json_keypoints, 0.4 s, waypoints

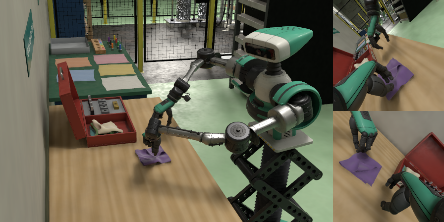R 501 -205 88, 1 0 -100, 99 13 1, 43, tips 15 18 124, 24 76 125, 6 76 125, -10 40 66, -21 39 59. L 584 -9 64, -2 -11 -99, 19 98 -11, 6, tips 15 -37 125, 24 -58 125, 6 -57 125, -10 -40 66, -21 -39 60. Base. Camera 961 1474 951, -25 -88 -41, -96 26 2
{"right": {"points": [500.5, -205.2, 208.4, 469.7, -209.1, 88.3, 532.7, -201.0, 88.6], "thumb": [14.8, 17.6, 124.3], "index": [23.8, 75.9, 125.3], "middle": [6.1, 76.3, 125.2], "ring": [-9.9, 40.2, 65.7], "little": [-21.5, 38.9, 59.2]}, "left": {"points": [587.2, 4.0, 183.4, 586.7, 3.4, 62.7, 581.8, -22.0, 65.6], "thumb": [15.3, -36.5, 124.5], "index": [23.8, -57.8, 125.3], "middle": [6.2, -57.3, 125.4], "ring": [-9.7, -40.1, 66.3], "little": [-21.4, -38.9, 59.7]}, "base": [0.0, 0.0, 0.000]}

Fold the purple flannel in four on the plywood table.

{"right": {"points": [500.2, -205.7, 208.4, 469.4, -209.6, 88.2, 532.4, -201.5, 88.6], "thumb": [14.9, 17.4, 124.3], "index": [23.8, 75.7, 125.2], "middle": [6.0, 75.9, 125.2], "ring": [-10.1, 40.3, 65.0], "little": [-21.1, 39.0, 58.4]}, "left": {"points": [554.9, -7.6, 157.6, 553.6, -10.7, 37.2, 551.7, -30.5, 39.4], "thumb": [16.8, -52.7, 118.1], "index": [22.2, -50.3, 121.9], "middle": [6.2, -49.8, 121.3], "ring": [-9.8, -40.1, 62.8], "little": [-21.4, -38.9, 57.3]}, "base": [-0.1, -0.1, 0.000]}
